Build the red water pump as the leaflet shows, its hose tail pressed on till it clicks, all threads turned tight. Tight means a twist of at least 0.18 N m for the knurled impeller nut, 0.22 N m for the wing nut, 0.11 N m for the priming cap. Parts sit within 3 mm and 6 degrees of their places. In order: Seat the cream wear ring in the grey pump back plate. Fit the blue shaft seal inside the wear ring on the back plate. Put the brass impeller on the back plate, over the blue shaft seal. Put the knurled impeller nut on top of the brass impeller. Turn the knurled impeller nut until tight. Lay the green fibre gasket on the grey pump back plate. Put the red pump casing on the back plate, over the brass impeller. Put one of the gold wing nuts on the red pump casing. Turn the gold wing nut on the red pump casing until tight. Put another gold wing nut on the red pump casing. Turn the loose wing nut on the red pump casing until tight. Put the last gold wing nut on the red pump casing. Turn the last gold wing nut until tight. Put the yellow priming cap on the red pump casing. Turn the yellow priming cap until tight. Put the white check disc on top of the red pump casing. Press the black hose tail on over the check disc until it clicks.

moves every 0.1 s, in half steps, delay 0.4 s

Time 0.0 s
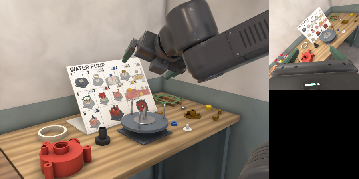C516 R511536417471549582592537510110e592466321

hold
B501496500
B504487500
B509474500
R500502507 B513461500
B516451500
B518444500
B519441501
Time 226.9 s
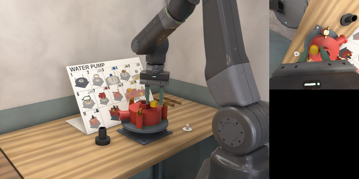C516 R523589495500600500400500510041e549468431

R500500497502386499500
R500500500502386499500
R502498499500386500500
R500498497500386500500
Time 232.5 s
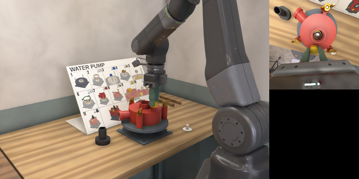C516 R523589495500600500548500587028e549468431

hold
hold
hold
hold
R500496497
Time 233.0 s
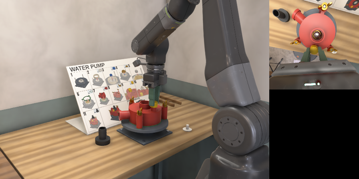C516 R523589495500600500551500586028e549468431

R502478499503500500500
R510460503507502503500
R536458513521508512500
R568468527536514519500
R593480534538518519500
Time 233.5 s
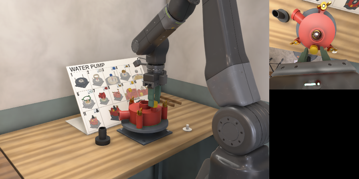C516 R524589495500600500552500585042e549468431

R603492535530520518500
R606512535514522517500
R604532532502522516500
R587560526499522516500
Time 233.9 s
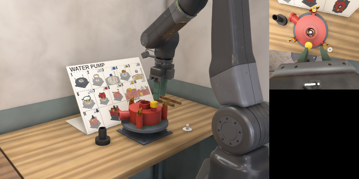C516 R531582498492599514557492582042e558464422

R568584520503522518500
R544596513507520520500
R524594510510518517500
R508572504510512510500
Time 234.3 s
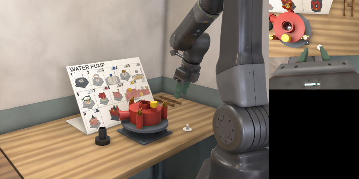C516 R553584505483594528570491571042e565463423

R501544502506506505500
R499520498
hold
hold
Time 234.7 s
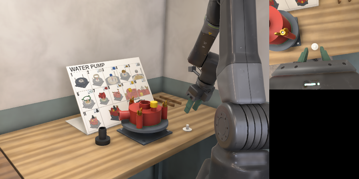C516 R564603509475590535580499559042e569469442

hold
R490520510500500500497
R482542520
R484550516
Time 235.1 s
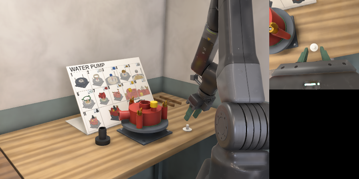C516 R564609509474589538582500557042e570472448

R493542505
R499526498
R500514497
hold
hold
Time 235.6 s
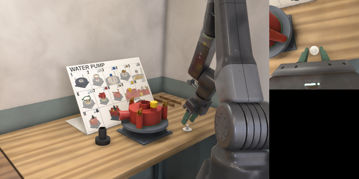C516 R561616512474589538582500557039e568477456

hold
R499500498501500502469
hold
R502498499500500500500
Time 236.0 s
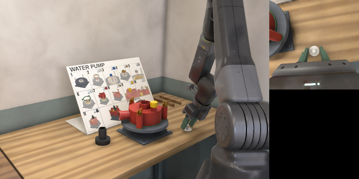C516 R561621512474589538582500557039e569479460

hold
R499498498
R499500498
hold
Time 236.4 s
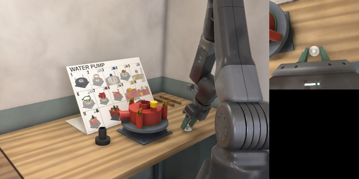C516 R561621512473588539582500557039e569479461

R499500498500500500496
R499494498
R499482498500500500504
R499454498500498500500
R498420497500496500500
R492396496500494500500
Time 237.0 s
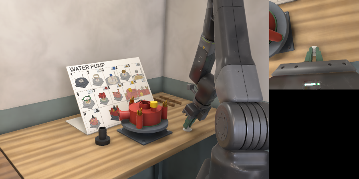C516 R561620513473588538582500557010e569479460

R482386496500492500500
R467388494500490500500
R449396490500490500500
R426416486500490500500
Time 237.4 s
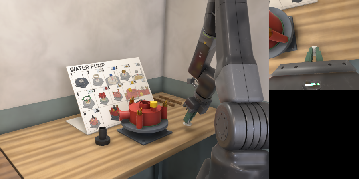C516 R561611512472588538581500558010e568474451

R405442484500490500500
R390468483500490500500
R384488482501490502500
R384498482501490502500
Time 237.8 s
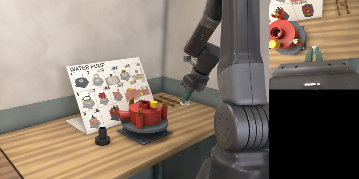C516 R554588511470588536577500564010e567465429

R386502481501492502500
R411510485501494502500
R454526491
R488528496498498501500
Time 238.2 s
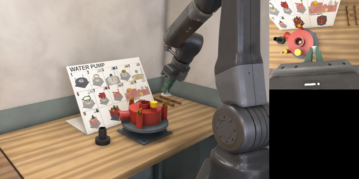C516 R532579508468589534572500569010e563463421

hold
hold
hold
hold
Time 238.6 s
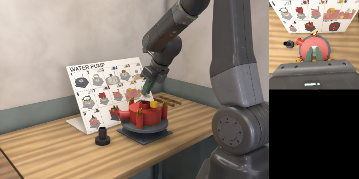C516 R514582505467588533569499572010e556464424

R502510499
R502520499
R502522499
R499514498
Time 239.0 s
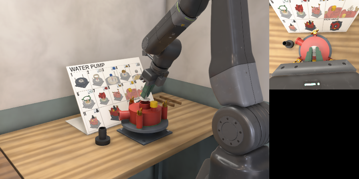C516 R514584505466589532569500573010e555465425

R500508497
hold
hold
R502500499500500500540
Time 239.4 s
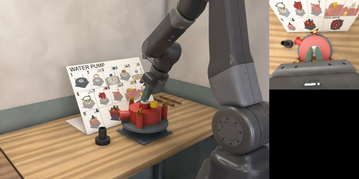C516 R514588505466589532569500573010e554466427

R500500497500500500540
R500500497500500500540
R499500498500500500540
R500500500500500500529
hold
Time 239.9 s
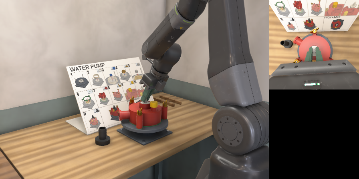C516 R514588505466588532569500573010e553466428

hold
hold
R500488497
R500470497
